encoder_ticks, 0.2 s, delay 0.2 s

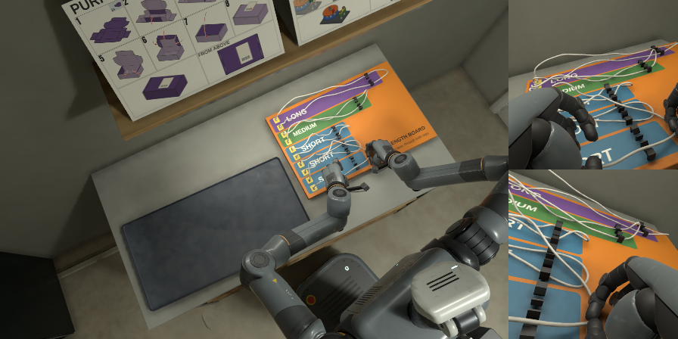R joints 4 86 -61 115 -6 -40 129, 435 -371 26, 11 19 -97, 83 -56 -1, 0, tips 17 39 108, 24 51 109, 6 45 63, -14 42 56. L joints 69 18 -103 96 13 -49 128, 444 -224 96, -10 -44 -89, -98 21 1, 7, tips 17 -30 107, 25 -63 109, 6 -44 75, -13 -40 67. Torso joints 760. Base. Camera 286 218 1508, 25 -14 -96, -63 -77 -5
2093,3023,1358,3357,1979,1590,3520,0,17,39,108,24,51,109,6,45,63,-14,42,56,2837,2247,881,3135,2200,1493,3505,7,17,-30,107,25,-63,109,6,-44,75,-13,-40,67,760,0,0,2048

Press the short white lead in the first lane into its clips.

2093,3023,1358,3357,1979,1591,3520,0,19,47,104,23,43,104,6,45,63,-13,43,56,2815,2213,878,3083,2187,1507,3504,7,17,-30,108,25,-62,109,6,-44,75,-13,-41,66,760,0,0,2048
